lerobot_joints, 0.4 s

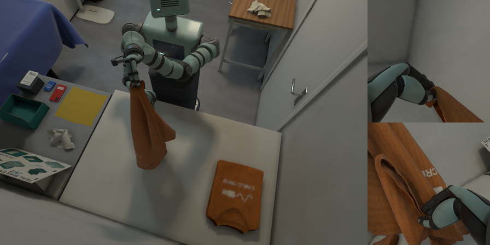R joints 40 7 -34 102 5 -61 135, 563 79 263, 47 86 -22, 88 -48 0, 10, tips 13 27 105, 18 48 106, 3 51 105. L joints 113 10 -14 55 -13 -93 66, 616 90 772, 81 49 -31, -27 -16 -95, 0, tips 11 -30 105, 18 -42 105, 4 -45 106. Torso joints 277. Base. Camera 938 335 1315, -40 -11 -91, -29 96 1
{"right_j1.pos": 40.5, "right_j2.pos": 6.8, "right_j3.pos": -34.5, "right_j4.pos": 101.9, "right_j5.pos": 4.8, "right_j6.pos": -61.4, "right_j7.pos": 134.6, "right_grip.pos": 13, "right_thumb_x.pos": 13.1, "right_thumb_y.pos": 26.9, "right_thumb_z.pos": 104.7, "right_index_x.pos": 17.7, "right_index_y.pos": 48.2, "right_index_z.pos": 105.9, "right_middle_x.pos": 3.3, "right_middle_y.pos": 51.1, "right_middle_z.pos": 105.3, "left_j1.pos": 112.7, "left_j2.pos": 10.3, "left_j3.pos": -14.3, "left_j4.pos": 55.1, "left_j5.pos": -12.9, "left_j6.pos": -92.8, "left_j7.pos": 65.6, "left_grip.pos": 1, "left_thumb_x.pos": 11.3, "left_thumb_y.pos": -30.1, "left_thumb_z.pos": 105.2, "left_index_x.pos": 18.4, "left_index_y.pos": -41.8, "left_index_z.pos": 105.4, "left_middle_x.pos": 4.2, "left_middle_y.pos": -44.5, "left_middle_z.pos": 106.5, "t1.pos": 277.3, "forward.pos": 0.0, "left.pos": 0.0, "turn_left.pos": 0.0}

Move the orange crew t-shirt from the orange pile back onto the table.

{"right_j1.pos": 41.0, "right_j2.pos": 7.6, "right_j3.pos": -35.2, "right_j4.pos": 101.6, "right_j5.pos": 4.8, "right_j6.pos": -61.1, "right_j7.pos": 135.7, "right_grip.pos": 1, "right_thumb_x.pos": 13.2, "right_thumb_y.pos": 34.5, "right_thumb_z.pos": 104.8, "right_index_x.pos": 17.7, "right_index_y.pos": 38.6, "right_index_z.pos": 104.2, "right_middle_x.pos": 3.3, "right_middle_y.pos": 43.2, "right_middle_z.pos": 105.3, "left_j1.pos": 112.5, "left_j2.pos": 10.3, "left_j3.pos": -14.3, "left_j4.pos": 55.2, "left_j5.pos": -12.9, "left_j6.pos": -92.8, "left_j7.pos": 65.7, "left_grip.pos": 0, "left_thumb_x.pos": 19.2, "left_thumb_y.pos": -74.3, "left_thumb_z.pos": 76.5, "left_index_x.pos": 13.3, "left_index_y.pos": -12.1, "left_index_z.pos": 86.5, "left_middle_x.pos": 4.2, "left_middle_y.pos": -27.4, "left_middle_z.pos": 95.8, "t1.pos": 278.1, "forward.pos": -0.1, "left.pos": -0.2, "turn_left.pos": 0.0}
